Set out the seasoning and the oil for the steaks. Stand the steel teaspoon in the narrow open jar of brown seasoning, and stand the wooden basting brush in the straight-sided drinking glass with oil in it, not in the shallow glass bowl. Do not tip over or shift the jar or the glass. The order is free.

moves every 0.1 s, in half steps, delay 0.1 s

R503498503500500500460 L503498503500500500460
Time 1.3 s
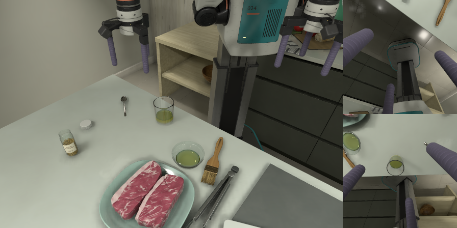C540 R469591413500600500400500493116e538497477 L587585395500600500400500494116e643503475

R501498504500500500460 L499496502500502500460
R500498506500502500460 L495494502500506500460
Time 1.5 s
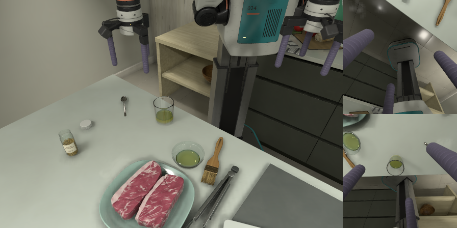C540 R469591413500600500400500493113e538497477 L587585395500600500400500494104e643503475

R496500511500506500460 L487490502500512500460
R492502516500510500460 L477484498500520500500
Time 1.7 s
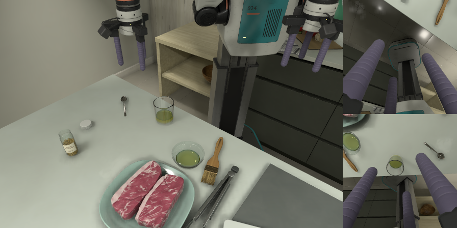C540 R469591414500600501400500494068e538497477 L586584395500600500400500497068e643504474

R488506523500514500468 L469482498500526500500
R483512530500518500500 L460484499499530502500
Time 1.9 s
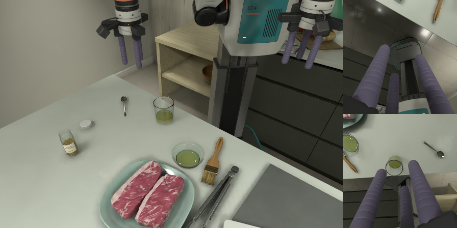C540 R467592416500600501400500499032e538497477 L583582394500600500400500506051e642505473

R477518536499520502500 L456492497499532502500
R475524542499522502500 L455502497500534500500
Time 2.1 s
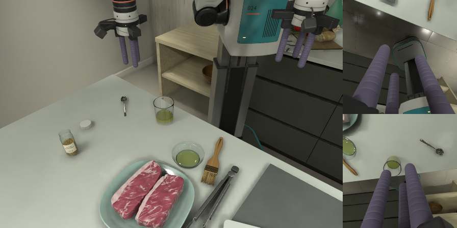C540 R465593419500600500400500506030e538496477 L578581394500600500402500518051e640506471

R475528542500524500500 L453512496498536499500
R475534542500524500500 L451520495497534501500
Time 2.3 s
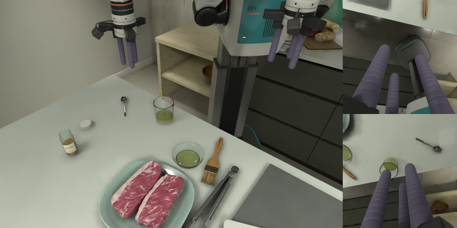C540 R462597424500600500401500515030e537496478 L572582393500600500405500531051e637509469

R473540541500522500500e488510481 L451528495499534502500
R473544541499522502500 L453536496500534500500
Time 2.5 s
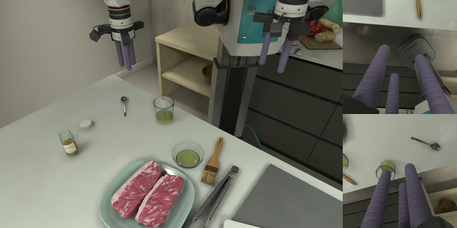C540 R459601428500600500403500524030e535497477 L566585392500600500410500544051e634512466

R475548540499522502500 L455544497500534500500
R475550540500522500500 L456548497499534502500e476546466
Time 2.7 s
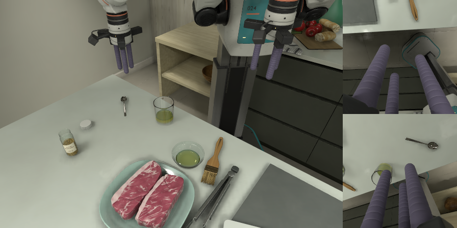C540 R455607432500600500405500533030e534498475 L561589392501600500417500555051e630516463

R478552539500522500500 L456554497497534501500e485556459
R478554539499524502500 L457562496497534501500e480560461
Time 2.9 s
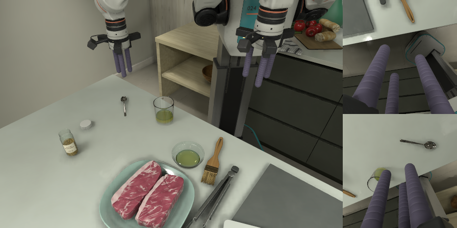C540 R452613436501600500409501541030e531499473 L556595391500600500425500566051e627521460

R479556535499522502500 L461570497499534502500e480564461
R482558532500522500500 L463574498499534502500e482568462
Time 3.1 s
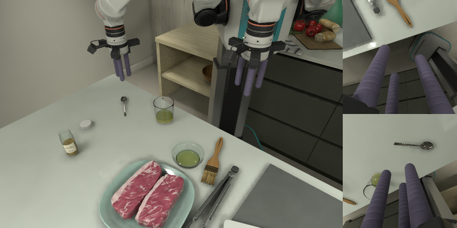C540 R450619440500600500413500549030e527500471 L551603390500600500434500576051e625527456

R484558528500522500500 L465580498499534502500e475566470
R484560526499522502500 L469582498498534499500e478570473
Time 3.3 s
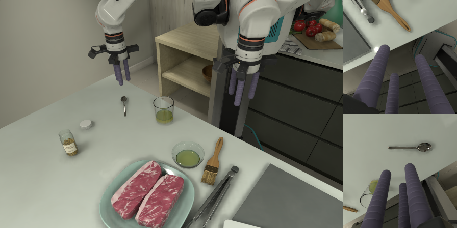C540 R448625443501600500416501554030e523502469 L547609390500600501442500582051e624534452

R487558525499522502500 L473584499498534499500e482576473
R489554519499520502500 L477586500499534502500e483572477
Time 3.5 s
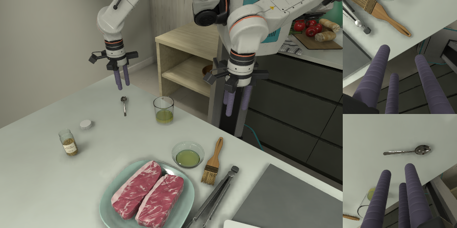C540 R446634446500600500422500563030e519504466 L543621389501600500457500590051e621542449

R492544516500518500500 L484580498497530501500e482562485
R496534511500514500500 L489572500497526501500e485556488
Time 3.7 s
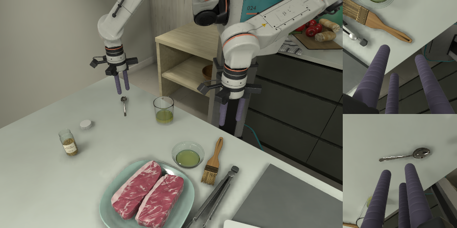C540 R445638448500600500426500567030e515507464 L540629389500600501466499594051e620549446

R497522508499510502500 L492554504499520502500e491550490
R500512506499506502500 L497532501499512502500e494540492
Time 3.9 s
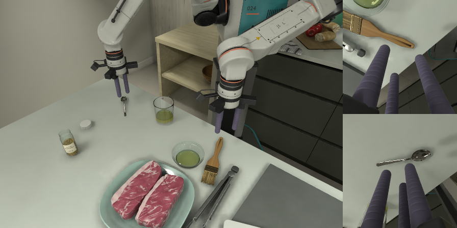C540 R444643449500600500431500572030e513509463 L538639389500600500478500598051e618555445

R502506505 L501516503498506499500e497526497
hold
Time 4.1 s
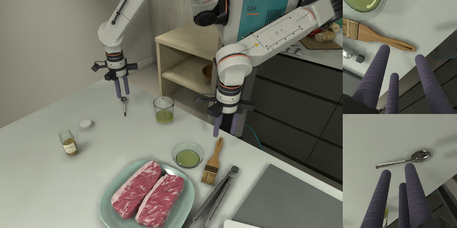C540 R443645449500600500432500574030e512510462 L538642388500600500482500598051e618559444

hold
hold
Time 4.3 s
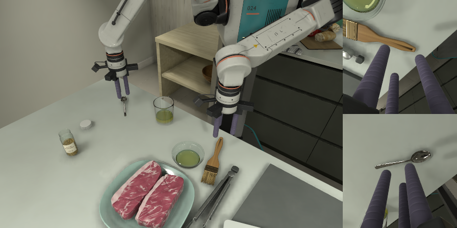C540 R443645449500600500432500574030e511510462 L538642389500600500482500598051e618560444

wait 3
R503494503 L505496504
hold
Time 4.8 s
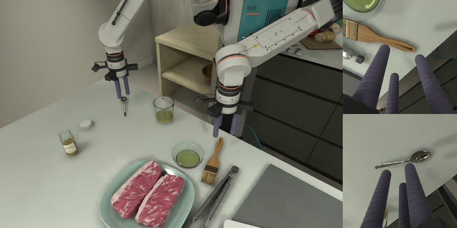C540 R443645449500600500432500573030e511510462 L538642389500600500482500598051e618560444

R503496503 L505496504
L503496503
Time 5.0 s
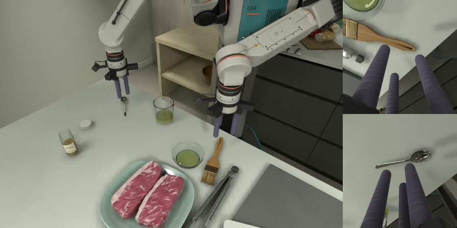C540 R444644449500600500432500573030e512510462 L538642389500600500482500598051e619559443

hold
L501500503
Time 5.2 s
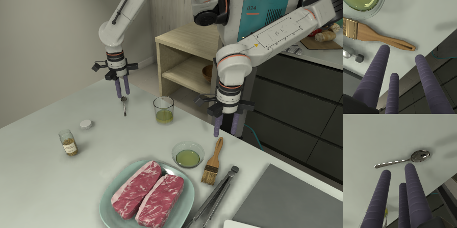C540 R444644449500600500432500573030e512510462 L539642389500600500482500598051e619559443

R503506503 L501508503499502502500
R503518503500502500500 L503516503
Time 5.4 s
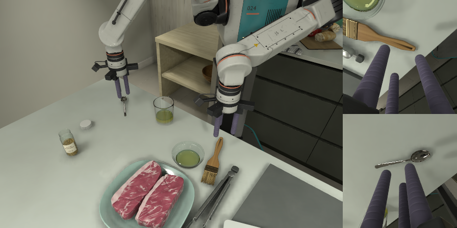C540 R444644449500600500432500573030e512510462 L538642389500600500482500598051e619559443

R502536501 L504532501500502500500
R503550499 L502548501
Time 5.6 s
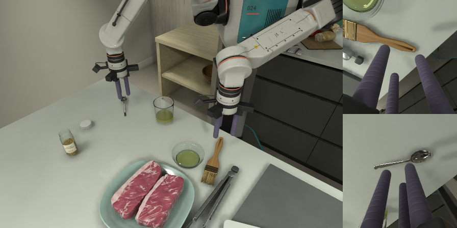C540 R444647450500600500433500574030e511510462 L539644389500600500483500599051e619560443

R502552501e470534477 L500554500500502500500
R501546503500500500500e476532479 L501552498499502502500
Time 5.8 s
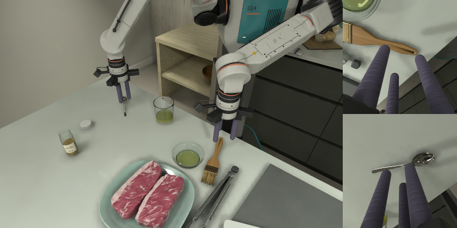C540 R444652449500600500433500574030e507513460 L539650389500600500484500599051e618563443

R501532503e477524488 L502542501499502502500
R504520501 L503526503e492532497
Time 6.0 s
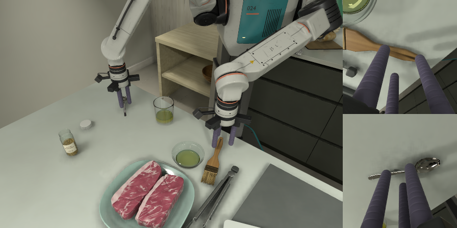C540 R444657449500600500433500574030e504516458 L538654388500600500484500599051e617567443

R504508501 L503514503e496526499
R503508503 L503506503
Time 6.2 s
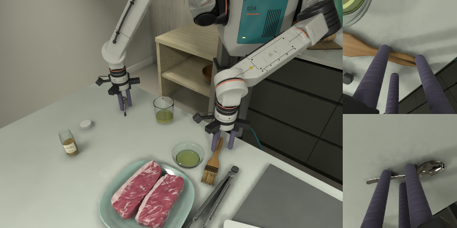C540 R444660449500600500433500574030e503518457 L538659388499600500485500599051e617569442

hold
hold
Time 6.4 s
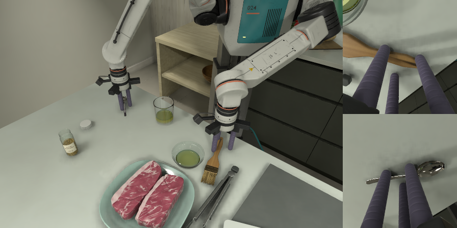C540 R444660449500600500433500574030e502518457 L538660388499600500485500599051e618571442

hold
R503508503500500500490 L500500500500500500460
R503508503500500500490 L500500500500500500460
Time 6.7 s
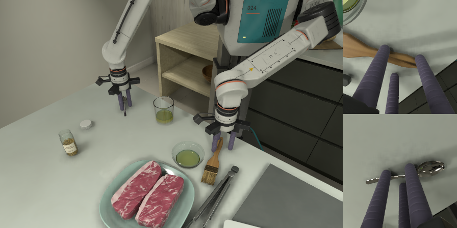C540 R444660449500600500433500574030e502518457 L538660388499600500485500599051e618571442

R503508503500500500490 L501500503500500500460
hold
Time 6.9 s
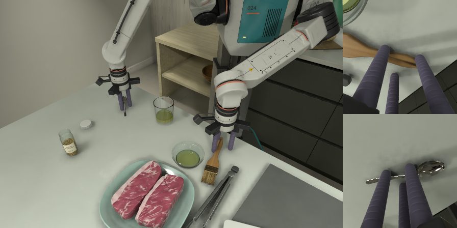C540 R444660449500600500433500574029e502518457 L538660388500600500485500599051e617571442

R501508498500502500490 L499500504499500502465
hold
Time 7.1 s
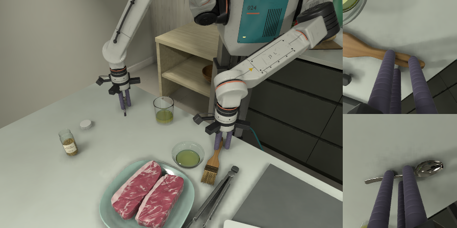C540 R444660449500600500433500574020e502518457 L539660388500600500485500599028e617571442

R500508500500500500500
hold
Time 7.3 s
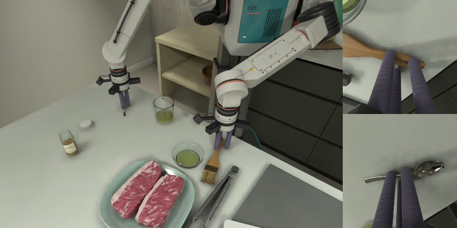C540 R444660449500600500433500574013e502518457 L538660388499600500485500599027e617571442

hold
hold
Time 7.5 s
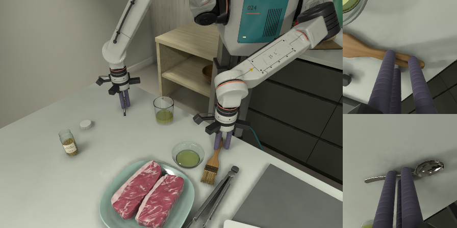C540 R444660449500600500433500574013e502518457 L538660388499600500485500599027e617571442

R500508500500500500494
R500508500500500500494
R500508500499500502494
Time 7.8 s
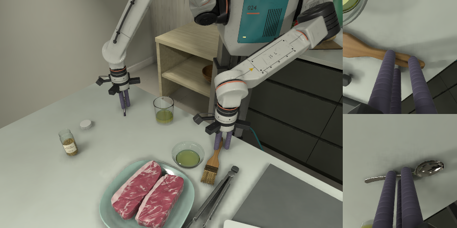C540 R444660449500600500433500574013e502518457 L538660388499600500485500599027e617571442

hold
hold
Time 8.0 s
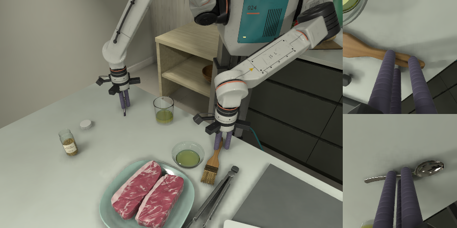C540 R444660449500600500433500574012e502518457 L538660388499600500485500599027e617571442

hold
R500508500
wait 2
R500504500 L502490501
R500498500 L502478501
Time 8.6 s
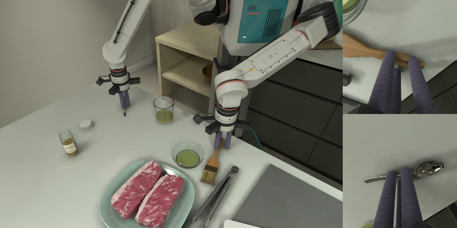C540 R444660449500600500433500574012e502518457 L538660388499600500485500599027e617571442

R500486500 L501456503
R502472501498500499500 L503438503
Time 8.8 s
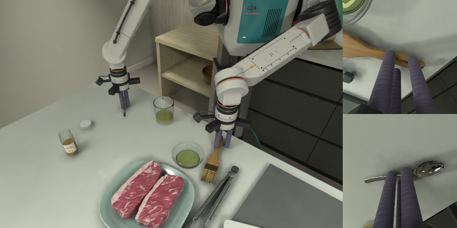C540 R444660449500600500433500574012e503517457 L538657388499600500485500599027e618569442

R501456498496500499500 L506422506501500498500
R498446493492498497500 L508414513503496499500e501470504
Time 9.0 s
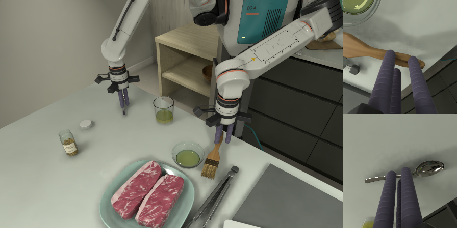C540 R444657448500600499433501574012e504516459 L538650388499600500485500599027e619565442

R496440486488496498500 L509416522507490498500
R492438480484496497500 L513420534511484498500
